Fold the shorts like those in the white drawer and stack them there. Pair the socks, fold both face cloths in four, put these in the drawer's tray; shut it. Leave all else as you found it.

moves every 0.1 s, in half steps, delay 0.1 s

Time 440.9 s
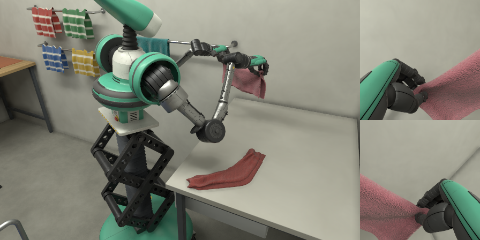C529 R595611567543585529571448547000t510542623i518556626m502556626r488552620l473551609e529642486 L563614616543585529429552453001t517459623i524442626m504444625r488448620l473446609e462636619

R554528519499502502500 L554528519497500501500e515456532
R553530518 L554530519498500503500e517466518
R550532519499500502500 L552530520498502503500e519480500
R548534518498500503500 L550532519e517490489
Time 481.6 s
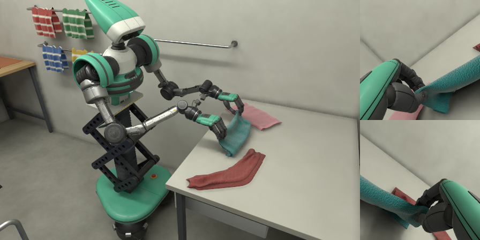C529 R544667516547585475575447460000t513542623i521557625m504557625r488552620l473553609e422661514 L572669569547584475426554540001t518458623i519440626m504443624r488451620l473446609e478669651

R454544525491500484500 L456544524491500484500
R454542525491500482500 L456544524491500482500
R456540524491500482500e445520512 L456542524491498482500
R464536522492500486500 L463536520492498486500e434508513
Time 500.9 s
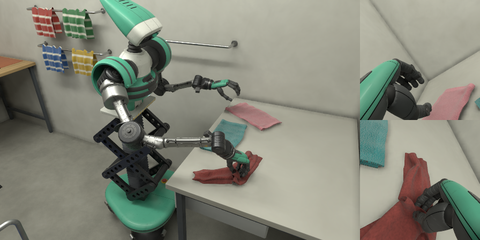C529 R555682472501600500588499548001t517543622i522560625m505558625r488554622l473555609e453638474 L571655595570567475437574522040t515481624i521426625m504425625r487425621l472423609e464669667

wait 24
R500498500
R498494501
R498486501l500499500
R498476501
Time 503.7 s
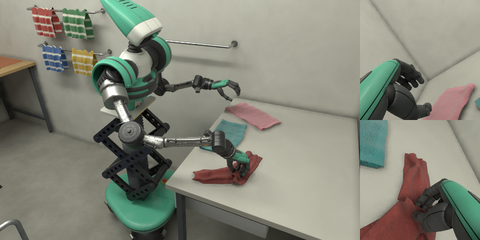C529 R555681472500600500588500548001t517543622i522560626m505558625r488554622l473555609e453638474 L572655595570567475437574522040t515481624i521426625m504425625r487425621l472423609e464669667

R499470503
R498472501
R500472500
R500472500
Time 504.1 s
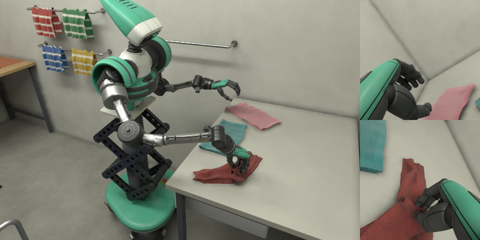C529 R554676472500600500588500548001t517543622i522560626m505558625r488553622l473554609e453636473 L572655595570567475437574522040t515481624i521426625m504425625r487425621l472423609e464669667

R499472503
R498472501i498474488
R498472501
R498472501
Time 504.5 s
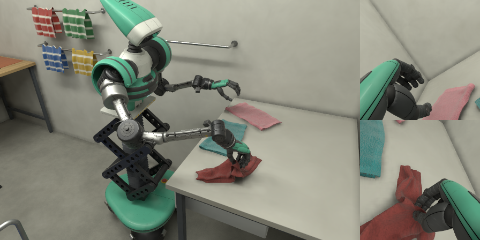C529 R554669473500600500588500548001t516543622i520560625m505557625r488553622l473554609e453634472 L572655595570567475437574522040t515481624i521426625m504425625r487425621l472423609e464669667

R501476502t505537477
R500484500
R500492500
hold
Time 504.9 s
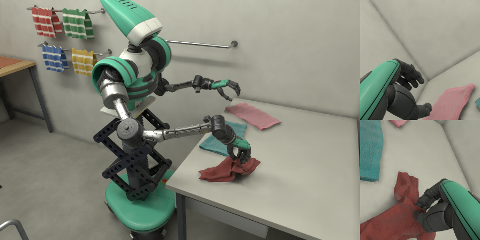C529 R554666473500600500588500548001t516543622i519560625m505557625r488553622l473554609e453633471 L572655595570567475437574522040t515481624i521426625m504425625r487425621l472423609e464669667

hold
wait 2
R498484501
R499464503
R499446503500498500500
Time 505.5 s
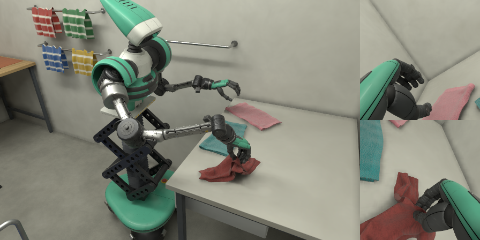C529 R554665473500600500588500548001t516543622i519560625m505557625r488553622l473554609e453632471 L572655595570567475437574522040t515481624i521426625m504425625r487425621l472423609e464669667

R500436504
R496432506500498500500
R495434509500498500500
R495438509500498500500
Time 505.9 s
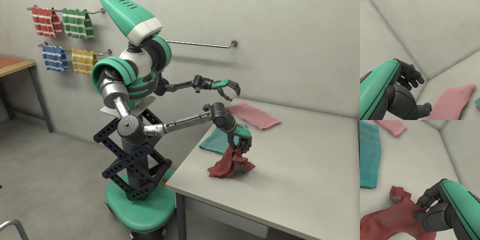C529 R553652474500600500587500549001t516543622i519560625m505557625r488553622l473554609e455628470 L572655595570567475437574522040t515481624i521426625m504425625r487425621l472423609e464669667

R494440511500496500500
R492438518500492500500
R489438526501488502500e509474496
R486442536501486502500
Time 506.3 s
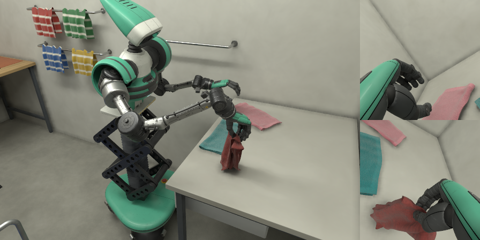C529 R552639476500600500585500552001t516543622i519560625m505557625r488553622l473554609e456624469 L572655595570567475437574522040t515481624i521426625m504425625r487425621l472423609e464669667

R484448541500486500500
R482462546500486500500
R480474549500484500500
R480482553503480501500
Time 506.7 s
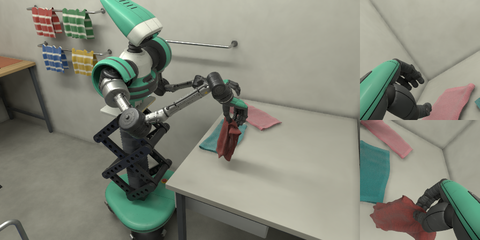C529 R548628485500600499579500561001t516543622i519561626m505557625r488553622l473554609e458621469 L572655595570567475437574522040t515481624i521426625m504425625r487425621l472423609e464669667

R479486556503480501500
R479488560500480500500
R477490563500480500500
R481494555500482500500
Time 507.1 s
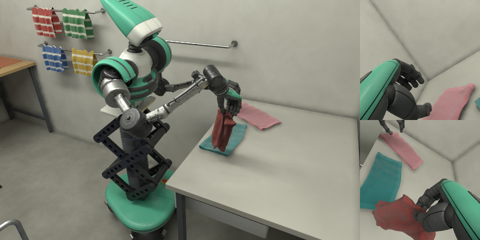C529 R543625497500600499570501572001t517543622i519561626m505557625r488553622l473554609e459621470 L572655595570567475437574522040t515481624i521426625m504425625r487425621l472423609e464669667

R485498543503488501500
R492500523503494501500
hold
R500498500
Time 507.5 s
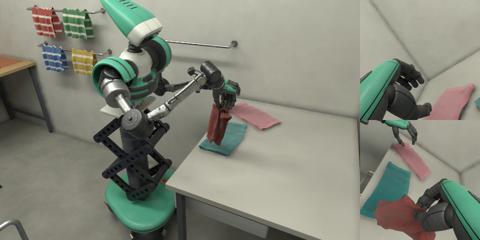C529 R540625506500600500562500578000t517544622i519561626m505557625r488553622l473554609e460623470 L572655595570567475437574522040t515481624i521426625m504425625r487425621l472423609e464669667

hold
hold
hold
hold
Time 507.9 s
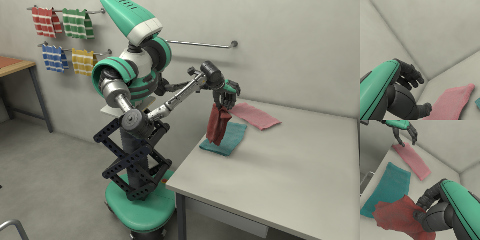C529 R540625506500600500562500578000t517544622i519561626m505557625r488553622l473554609e460623470 L572655595570567475437574522040t515481624i521426625m504425625r487425621l472423609e464669667

hold
hold
hold
hold
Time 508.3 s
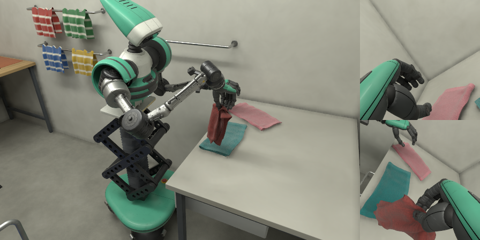C529 R540625506500600500562500578000t517544622i519561626m505557625r488553622l473554609e460623471 L572655595570567475437574522040t515481624i521426625m504425625r487425621l472423609e464669667

hold
hold
hold
hold
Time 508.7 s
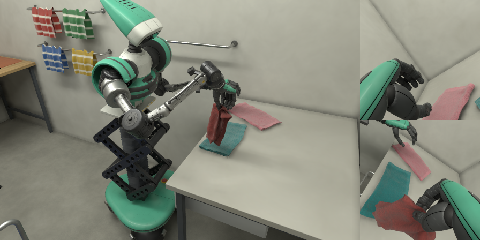C529 R540625506500600500562500578000t517544622i519561626m505557625r488553622l473554609e460623471 L572655595570567475437574522040t515481624i521426625m504425625r487425621l472423609e464669667

hold
hold
B499500500
B494498499
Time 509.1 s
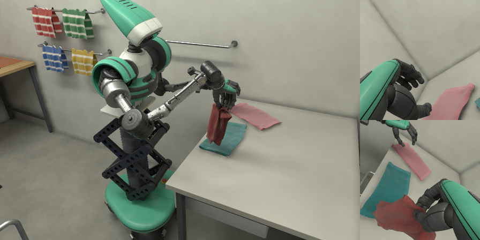C529 R540625506500600500562500578000t517544622i519561626m505557625r488553622l473554609e460623470 L572655595570567475437574522040t515481624i521426625m504425625r487425621l472423609e464669667

B484496497
B473493495
B463490494
B454488492
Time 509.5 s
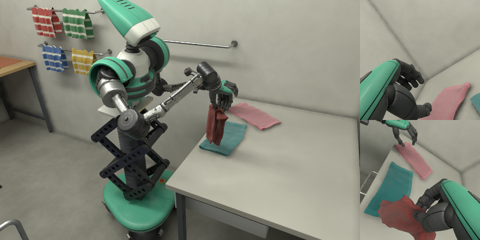C529 R534625505499600500563500578000t517544622i519561626m505557625r488553622l473554609e453623471 L566656594569567475437574523040t515481624i521426625m504425625r487425621l472423609e458669668

B446486491
B441485490
B438483489
B435483489
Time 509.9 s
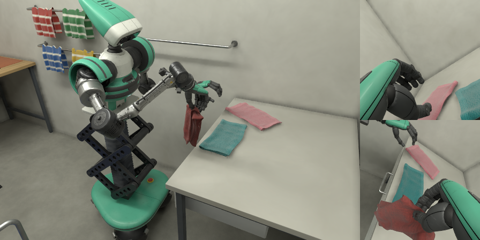C529 R509625506499600500565500576000t517544622i519561626m505557625r488553622l473554609e427623473 L543655594569567473438574525040t515481624i521426625m504425625r487425621l472423609e437669670

B435483489
B436484489
B440485489
B445486490
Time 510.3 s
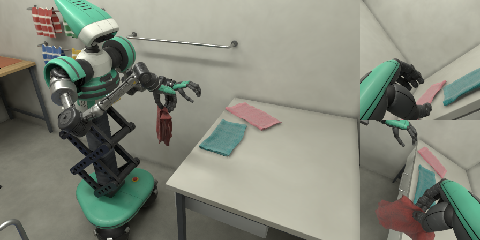C529 R473624507500600500568500573000t517544622i519561626m505557625r488553622l473554609e387623478 L511655594568567470439574527040t515481624i521426625m504425625r487425621l472423609e406669674

B452487492
B460489493
B470492495
R504502500 B480495496
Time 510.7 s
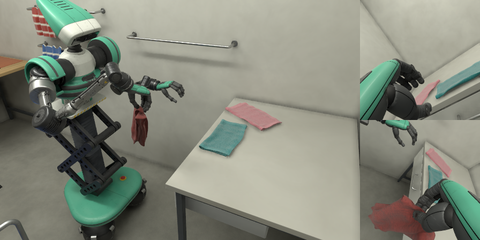C529 R453624509500600500569500572000t517544622i519561626m505557625r488553622l473554609e370623481 L492654594568567469439574528040t515481624i521426625m504425625r487425621l472423609e392669676

B490497499
hold
hold
hold
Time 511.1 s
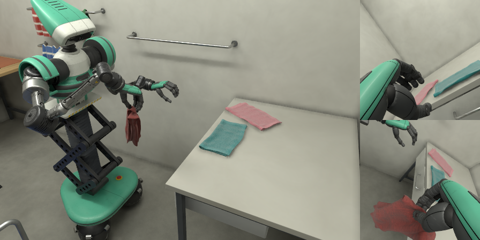C529 R447624509500600500570500572000t517544622i519561626m505557625r488553622l473554609e364623482 L487655595567567468439574528040t515481624i521426625m504425625r487425621l472423609e387669677

hold
hold
hold
hold
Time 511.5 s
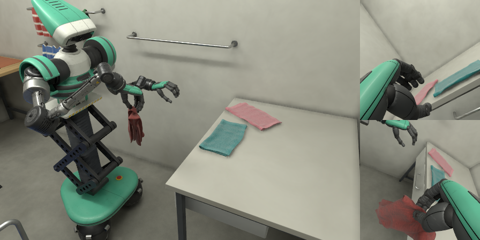C529 R447625509500600500570500572000t517544622i519561626m505557625r488553622l473554609e364623482 L487655595567567468439574529040t515481624i521426625m504425625r487425621l472423609e387669677

hold
hold
R500502500 L500502500
R500516500e509530504 L500516500e485524479
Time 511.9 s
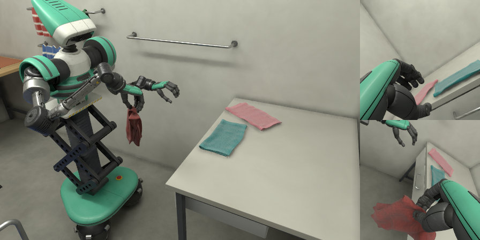C529 R447625509500600500570500572000t517544622i519561626m505557625r488553622l473554609e364623482 L487655594567567468439574529040t515481624i521426625m504425625r487425621l472423609e387669677

R502536499501500502500e519560506 L500536500501500502500e472550463
R502550499e521574505 L502548499e472562458
R504546498e519568502 L504544498e477558464
R500532500e518560500 L499532498499500498500e483554471
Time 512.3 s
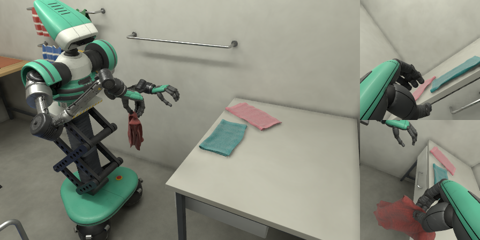C529 R447632509499600501570500572000t517544622i519561626m505557625r488553622l473554609e366633483 L487662595566568469438573529040t515481624i521426625m504425625r487425621l472423609e383677671

R496514502e516540501 Le486538473
R495496503499500498500e508516503 L498498501499500498500
L498492501
hold
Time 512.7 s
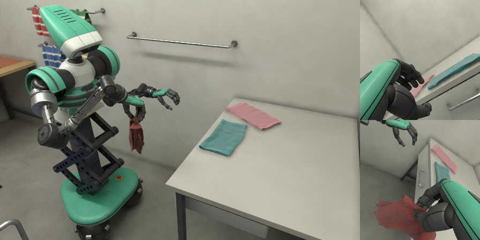C529 R447636509500600500570500572000t517544622i519561626m505557625r488553622l473554609e369641483 L488666594567567468439574529040t515481624i521426625m504425625r487425621l472423609e380685666

hold
hold
hold
hold
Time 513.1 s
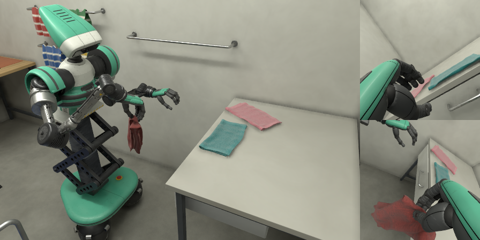C529 R447636509500600500570500572000t517544622i519561626m505557625r488553622l473554609e369642483 L487666594567567468439574529040t515481624i521426625m504425625r487425621l472423609e380685666

hold
hold
hold
hold
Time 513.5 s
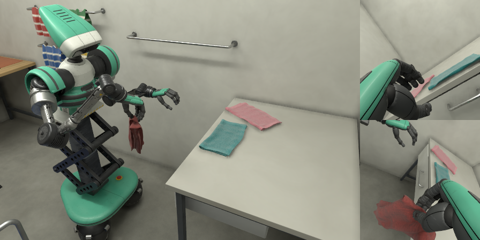C529 R447636509500600500570500572000t517543622i519561626m505557625r488553622l473554609e369642483 L487666594567567468439574529040t515481624i521426625m504425625r487425621l472423609e380685666

hold
hold
hold
hold
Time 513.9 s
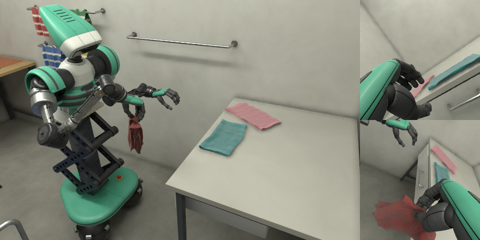C529 R447636509500600500570500572000t517543622i519561626m505557625r488553622l473554609e369642483 L487666594567567468439574529040t515481624i521426625m504425625r487425621l472423609e380685666

hold
hold
hold
hold
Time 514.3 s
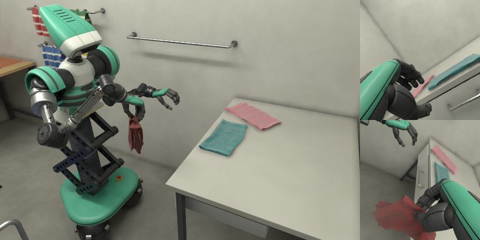C529 R447636509500600500570500572000t517543622i519561626m505557625r488553622l473554609e369642483 L487666594567567468439574529040t515481624i521426625m504425625r487425621l472423609e380685666

hold
hold
hold
L508514494499500498500
L518530486498502496500
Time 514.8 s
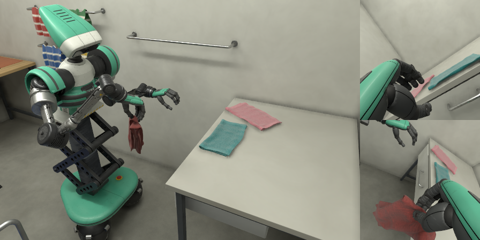C529 R447636509500600500570500572000t517543622i519561626m505557625r488553622l473554609e369642483 L488666594567567468439574529040t515481624i521426625m504425625r487425621l472423609e380685666

L527546477498502496500e510506488
L533556472497502495500e517508485
L535560468497502495500e522508482
L535560468497502495500e520508474
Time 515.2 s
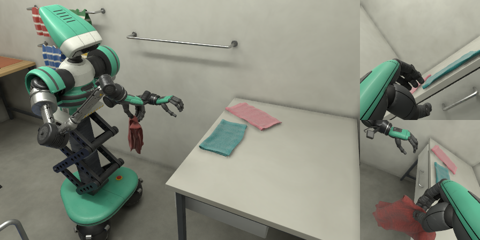C529 R447636509500600500570500572000t517543622i519561626m505557625r488553622l473554609e369642483 L494677589569564467442577528040t515481624i521426625m504425625r487425621l472423609e382686663

L538556469497502495500
L538558469497502495500
L538558469497502495500
L540558468497502495500
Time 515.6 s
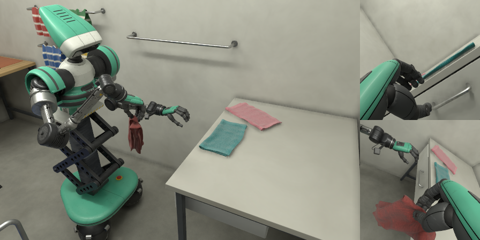C529 R447636509500600500570500572000t517543622i519561626m505557625r488553622l473554609e369642483 L503691582571561464446580528040t515481624i521426625m504425625r487425621l472423609e386688653

L539556466497500495500
L539556466497500495500
L539554466497500495500
L540552468497500495500e533494442
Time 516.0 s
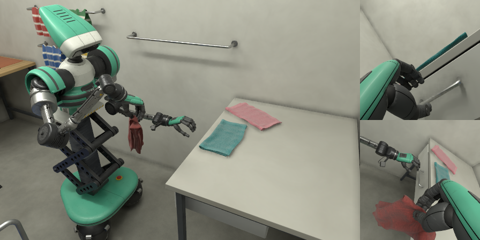C529 R447636509500600500570500572000t517543622i519561626m505557625r488553622l473554609e369642483 L511702575573557463449582526040t515481624i521426625m504425625r487425621l472423609e390689642

L533544472498500496500e534494458
L523532479498500496500e529494474
L512518489e516496487
Le505498497
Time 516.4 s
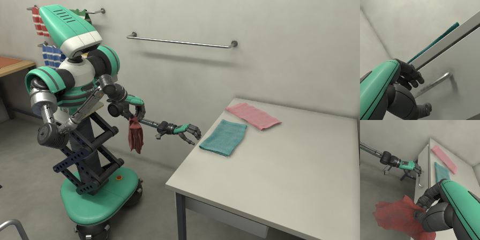C529 R447636509500600500570500572000t517543622i519561626m505557625r488553622l473554609e369642483 L517710570574554461452584525040t515481624i521426625m504425625r487425621l472423609e397688633

hold
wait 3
L501500502
hold
hold
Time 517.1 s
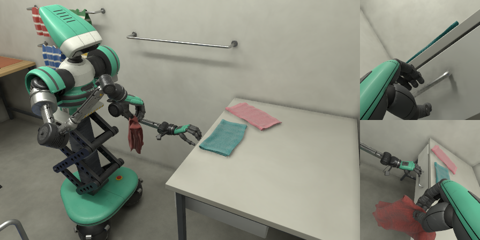C529 R447636509500600500570500572000t517543622i519561626m505557625r488553622l473554609e369642483 L517711570574554461452584525040t515481624i521426625m504425625r487425621l472423609e398688632

hold
L502500499
L505500497
L509500495
L511498495
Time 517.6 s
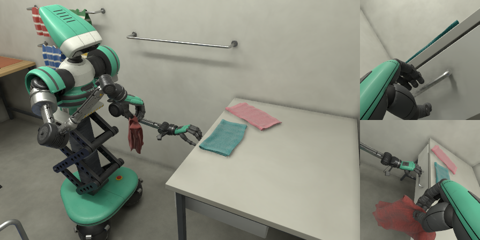C529 R447636509500600500570500572000t517543622i519561626m505557625r488553622l473554609e369642483 L518711570575554461452584525040t515481624i521426625m504425625r487425621l472423609e398688632

L511498495e513498498
L509498495e513498500
L509500495e511498499
L511500495e512496496
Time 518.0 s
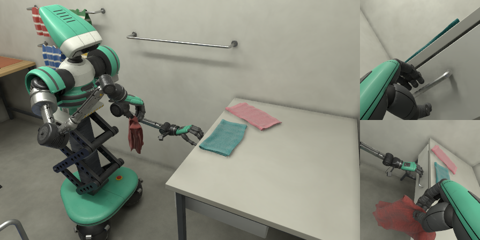C529 R447636509500600500570500572000t517543622i519561626m505557625r488553622l473554609e369642483 L521711568575554461452584525040t515481624i521426625m504425625r487425621l472423609e401687631

L511500495e512496496
L509498495e512496496
L509500495e510498497
L511498495e512498496
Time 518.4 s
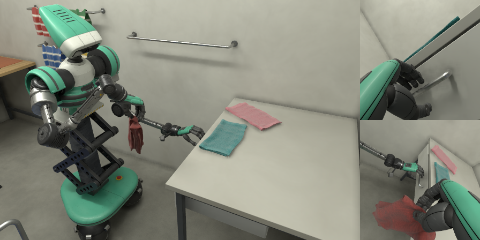C529 R447636509500600500570500572000t517543622i519561626m505557625r488553622l473554609e369642483 L523711567574554461451584525040t515481624i521426625m504425625r487425621l472423609e403686631

L511500495e512496496
L509498495e512496496
L509498495500498500500e512496496
L509500495e512496496
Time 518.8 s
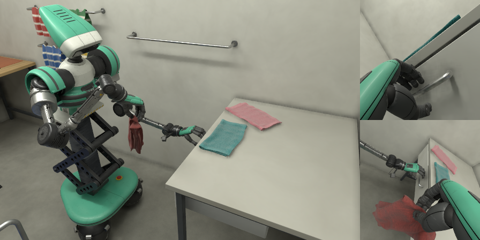C529 R447636509500600500570500572000t517543622i519561626m505557625r488553622l473554609e369642483 L525711566575554462452584525040t515481624i521426625m504425625r487425621l472423609e406686630

L511500495e512496496
L512500496
L512500496
hold
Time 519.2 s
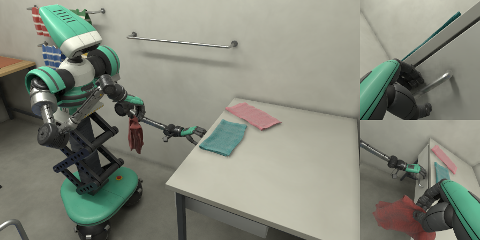C529 R447636509500600500570500572000t517543622i519561626m505557625r488553622l473554609e369642483 L527711565575554462451584524040t515481624i521426625m504426625r487425621l472423609e409685629

hold
L504500498i500498500
hold
Li499497501
Lm500498501
Li499496501
Lt500499500i500499501m500499501r500501500l500501500
Lt500498500i500501500m500500501r500504500l500504500
Lt501485497i500507498m500503499
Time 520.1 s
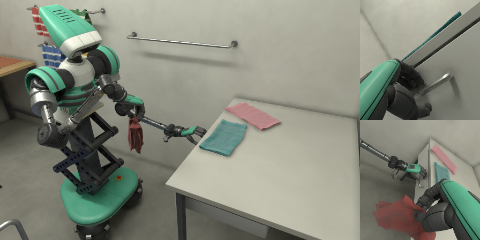C529 R447636509500600500570500572000t517543622i519561626m505557625r488553622l473554609e369642483 L528711565575554462452584524038t515481624i521428625m504427625r487425621l472423609e409685629

Lt502470492i500515496m500508498
Lt503465487i500519495m500510497
Lt499511503i500494502m500499501
Lt499521505
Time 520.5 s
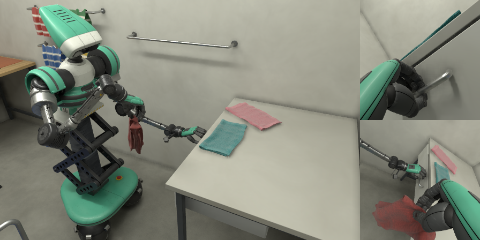C529 R447636509500600500570500572001t517543622i519561626m505557625r488553622l473554609e369642483 L528712565575555462451584524005t516459620i521443622m504435623r487429621l472427609e410685628

Lt499516505i500491503m500498502r500504500l500504500
Lt500504501
Lt500498500i500501500m500501500r500500501l500501500
Lt500493500i500505500m500505500r500504500l500504500
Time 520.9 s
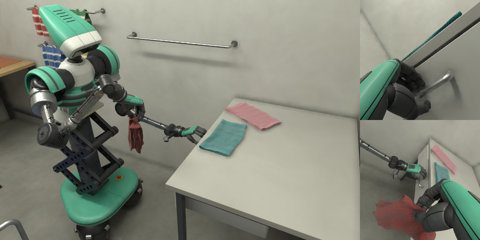C529 R447636509500600500570500572001t517543623i519561626m505557625r488553622l473554609e369642483 L528711565575554462451584524028t515476625i521433625m504433625r487432621l472430609e410684628

L498500501t500491498i500504499m500502499r500505500l500505500
Lt500499500i500501500m500501500r500502500l500502500
Lt500498500i500501500m500501500r500502500l500502500
Lt501484495i500509498m500505499
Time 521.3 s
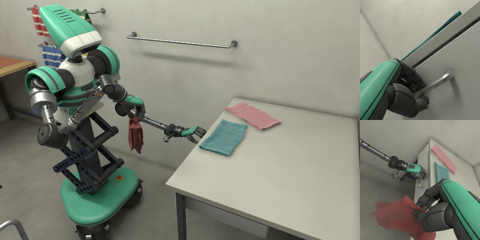C529 R447636509500600500570500572001t517543623i519561626m505557625r488553622l473554609e369642483 L528711565575554462451584524019t515469624i521436625m504435625r487436622l473433609e410685628

Lt500499500i500502500m500502500
Lt501491497i500505498m500503499r500503500l500503500
Lt499507502i500496501m500499501r500501500l500501500
Li500501501m500502501r500503500l500504500
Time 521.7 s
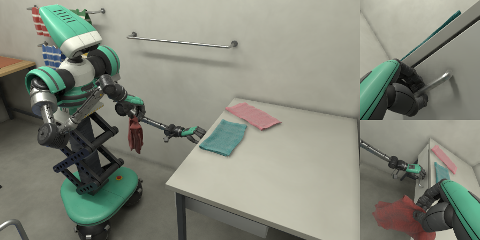C529 R447636509500600500570500572001t517543623i519561626m505557625r488553622l473554609e369642483 L528711565575555462451584524009t515464623i521441624m504438624r487437622l473435609e410685628

Lt500499500i500499501m500500501r500504500l500504500
Lt502480493i500509497m500505498r500502500l500502500
Lt500501500i500499500m500501500
Lt501496499i500502500m500502500r500503500l500503500
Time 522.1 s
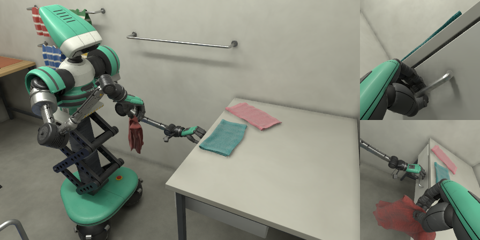C529 R447636509500600500570500572001t517543623i519561626m505557625r488553622l473554609e369642483 L528712565575555462451584524003t515461622i521445623m504441624r487441622l473439609e409685628

Lt502483493i499507497m500504498r500504500l500504500
Lt504467484i499517493m501509496
Lt504471485i499513494
Lr500502500l500502499
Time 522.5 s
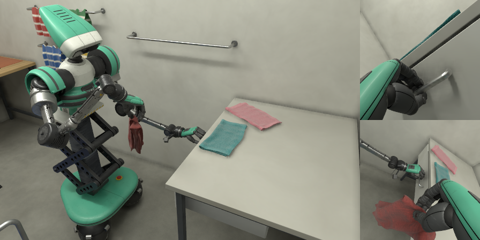C529 R447636509500600500570500572001t517543623i519561626m505557625r488553622l473554609e369642483 L528712565575555462451584524000t515458621i520448622m504446623r487445622l473442609e409685628

Lt506468481i500515493m500504498l500503499
hold
Lt506467480i501517492m500505498r500502500
hold
